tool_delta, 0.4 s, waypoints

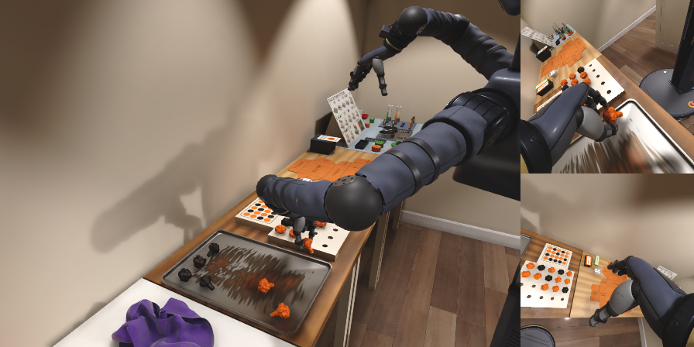R 330 197 1118, 0 100 0, -66 0 75, 96, tips 15 -12 123, 21 106 124, 4 106 125, -13 107 122, -28 104 102. L 132 578 858, 14 98 -11, -63 0 -78, 21, tips 15 -22 124, 15 -71 125, 6 -44 67, -10 -41 59, -21 -40 54. Base. Camera 673, 0 40 92, 100 -1 0

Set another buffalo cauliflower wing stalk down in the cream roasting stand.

R500500500 L469402487504439543484t500492499i502509498m500500498r500499498l500499498 B500500500
